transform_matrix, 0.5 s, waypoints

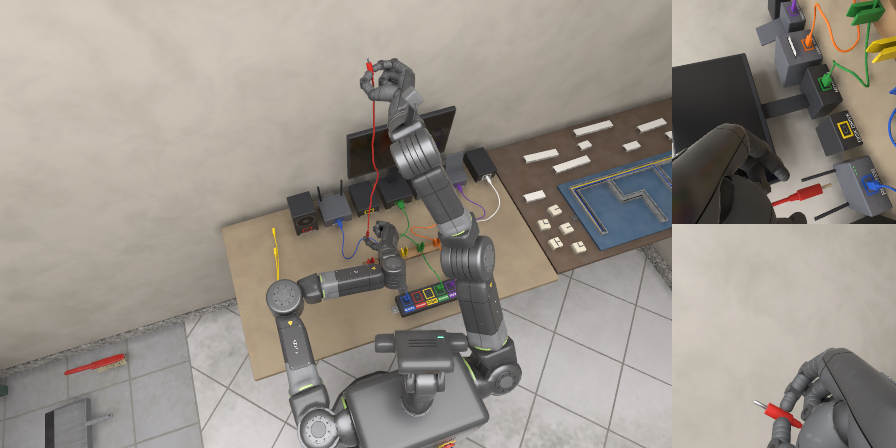R 578 -78 840, 86 50 -9, 50 -86 1, 0, tips 18 35 106, 19 55 108, 7 45 64, -10 42 57, -22 41 52. L 537 -93 208, 73 44 -52, -50 87 2, 20, tips 15 -22 124, 15 -71 126, 6 -44 74, -10 -40 66, -21 -39 60. Base. Camera -59 171 1461, 47 -12 -88, -31 -95 -4
right matrix: 0.071 0.502 0.862 0.578 0.049 -0.865 0.500 -0.078 0.996 0.007 -0.086 0.840; gripper: 0.000; thumb: 0.018 0.035 0.106; index: 0.019 0.055 0.108; middle: 0.007 0.045 0.064; ring: -0.010 0.042 0.057; little: -0.022 0.041 0.052
left matrix: -0.461 -0.501 0.733 0.537 -0.244 0.865 0.438 -0.093 -0.853 0.023 -0.521 0.208; gripper: 0.020; thumb: 0.015 -0.022 0.124; index: 0.015 -0.071 0.126; middle: 0.006 -0.044 0.074; ring: -0.010 -0.040 0.066; little: -0.021 -0.039 0.060
base: 0.000 0.000 0.000

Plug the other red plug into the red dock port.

right matrix: 0.070 0.502 0.862 0.577 0.047 -0.865 0.499 -0.078 0.996 0.006 -0.084 0.841; thumb: 0.019 0.038 0.104; index: 0.020 0.052 0.106; little: -0.021 0.041 0.052
left matrix: -0.460 -0.499 0.734 0.545 -0.243 0.866 0.437 -0.089 -0.854 0.022 -0.520 0.207; gripper: 0.018; thumb: 0.015 -0.023 0.124; index: 0.015 -0.070 0.125
